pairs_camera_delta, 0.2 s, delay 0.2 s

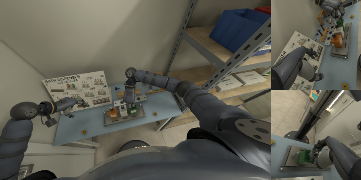R -21 98 640, 0 58 82, -12 81 -57, 22, tips 15 28 124, 24 66 125, 5 64 125, -10 43 56, -22 42 51. L -351 126 552, 0 57 82, -52 70 -49, 62, tips 15 -8 125, 24 -85 125, 6 -85 125, -10 -40 66, -21 -39 60. Base. Camera 739, 0 -57 -82

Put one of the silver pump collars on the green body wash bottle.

R: position x=+0 y=+1 z=+2 rotation rx=-1.1 ry=+0.0 rz=+0.0 grip=-15 thumb thumb_x=+4 thumb_y=+32 thumb_z=-13 index index_x=-3 index_y=-20 index_z=-8 middle middle_x=+1 middle_y=-14 middle_z=-6 ring ring_x=+0 ring_y=-1 ring_z=+0 little little_x=+1 little_y=+0 little_z=+0 | L: position x=+0 y=+0 z=+0 grip=-1 thumb thumb_x=+0 thumb_y=+0 thumb_z=+0 index index_x=+0 index_y=-1 index_z=+0 middle middle_x=+0 middle_y=+0 middle_z=+0 ring ring_x=+0 ring_y=+0 ring_z=-1 little little_x=+0 little_y=+0 little_z=+0 | base forward=+0 left=+0 turn_left=+0.0
